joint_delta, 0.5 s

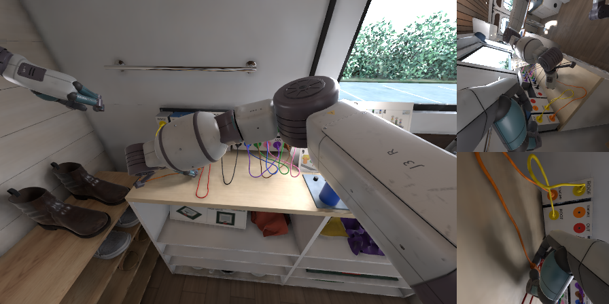R joints 132 -2 -112 90 50 -102 65, 756 131 8, 14 -71 -69, 98 20 0, 1, tips 24 43 132, 27 73 134, 8 56 80. L joints 138 79 -83 98 124 -64 -90, 745 437 282, 64 -5 -76, 8 100 0, 13, tips 24 -35 133, 26 -82 135, 9 -54 93. Torso joints 288. Base. Head 0 35. Camera 263 0 454, 81 0 -58, 0 -100 0

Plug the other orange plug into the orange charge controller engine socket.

R548575552598480579409499t501509497i501492497m500500498 L501499505498499496502501t501500500i500501500m500500500 T496 B500500500
